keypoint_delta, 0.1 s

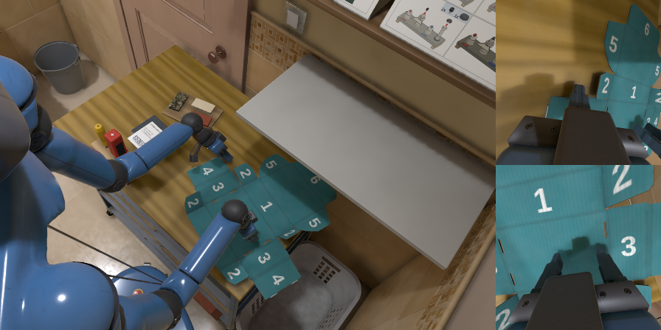R 80 1208 490, 23 96 15, 55 0 -84, 66. L 6 1208 777, 57 82 -5, 51 -40 -76, 0. Base. Camera 1241, 6 85 53, 100 -7 0

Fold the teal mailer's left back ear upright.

R498513500500500500500501500 L510502508504497496500501502 B500500500
